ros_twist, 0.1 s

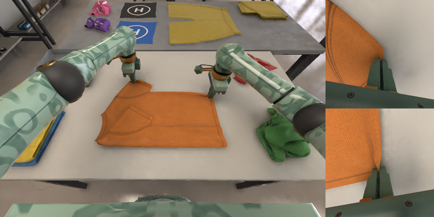R 566 -219 15, 2 0 -100, 100 -1 2, 3. L 655 141 20, 2 0 -100, 100 1 2, 2. Base. Head 0 56. Camera 157 -1 512, 56 0 -83, 0 -100 0

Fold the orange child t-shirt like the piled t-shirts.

right_twist: {linear: {x: -0.006, y: 0.000, z: 0.024}, angular: {x: 0.00, y: -0.12, z: -0.04}}
right_gripper: {position: 0.002}
left_twist: {linear: {x: -0.014, y: -0.008, z: 0.073}, angular: {x: 0.08, y: -0.11, z: 0.00}}
left_gripper: {position: 0.002}
cmd_vel: {linear: {x: 0.000, y: 0.000}, angular: {z: 0.00}}
head: {pan: 0.00, tilt: 0.00}
